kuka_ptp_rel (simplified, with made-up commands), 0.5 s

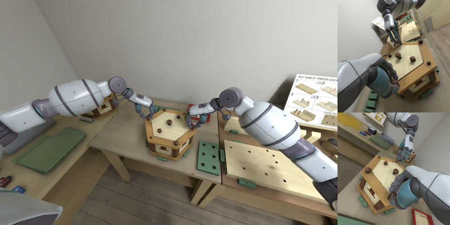R joints 63 40 -52 110 81 -71 -23, 606 -34 192, 1 6 -100, 19 98 6, 13, tips 21 42 153, 34 75 155, 8 75 154. L joints 71 65 -64 106 100 -58 -38, 624 259 192, 2 -5 -100, -35 93 -6, 14, tips 22 -40 153, 34 -73 154, 9 -74 154. Torso joints 546. Base. Head 12 41. Camera 141 17 682, 73 15 -66, 21 -98 0

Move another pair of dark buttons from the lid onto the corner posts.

R: PTP_REL {A1 -0.02, A2 -0.04, A3 -0.19, A4 0.02, A5 -0.50, A6 0.06, A7 0.01}
R: GRIP(0.0)
L: PTP_REL {A1 -0.13, A2 -0.10, A3 -0.05, A4 -0.13, A5 -0.08, A6 0.11, A7 -0.09}
L: GRIP(0.0)
